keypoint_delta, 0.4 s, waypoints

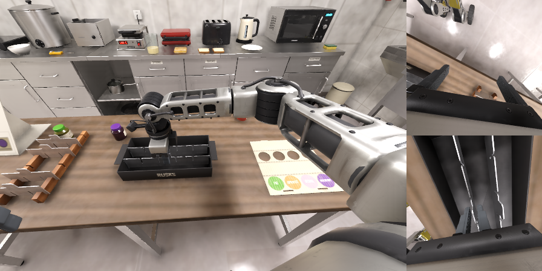R -126 425 326, 0 100 0, -5 0 100, 15. L -372 276 58, 0 100 0, -94 0 -35, 110. Base. Head -20 44. Camera 1336, 0 70 72, 100 0 0

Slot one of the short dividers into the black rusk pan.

R501485500 L492505509508501493490501505 B500500500
